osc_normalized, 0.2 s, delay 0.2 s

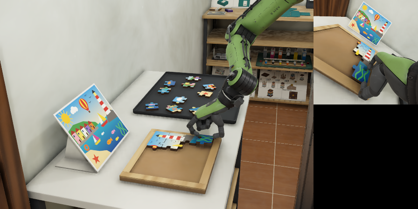R 275 -446 25, 4 1 -100, 6 -100 0, 27, tips 16 18 107, 16 76 108, 6 44 63, -10 42 56. Base. Camera 1331 -210 623, -85 -33 -40, -34 94 -3

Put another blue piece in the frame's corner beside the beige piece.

[0.000, 0.000, -0.006, 0.000, 0.000, 0.000, 0.75, 0.000, 0.000, 0.000, 0.000, 0.000, 0.000, 0.000, 0.000, 0.000, 0.000, 0.000, 0.000, 0.000, 0.000, 0.000]
